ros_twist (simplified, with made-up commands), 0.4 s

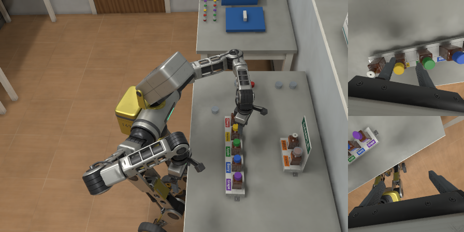R 281 -290 325, 0 0 -100, 0 -100 0, 110. L 407 147 143, 0 0 -100, -13 -99 0, 52. Base. Camera 588 -893 1469, -30 58 -76, 92 37 -8

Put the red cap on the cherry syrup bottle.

right_twist: {linear: {x: 0.000, y: 0.000, z: 0.000}, angular: {x: 0.00, y: 0.00, z: 0.00}}
right_gripper: {position: 0.110}
left_twist: {linear: {x: -0.028, y: 0.237, z: -0.034}, angular: {x: -0.01, y: -0.02, z: 1.90}}
left_gripper: {position: 0.052}
cmd_vel: {linear: {x: 0.000, y: 0.000}, angular: {z: 0.000}}
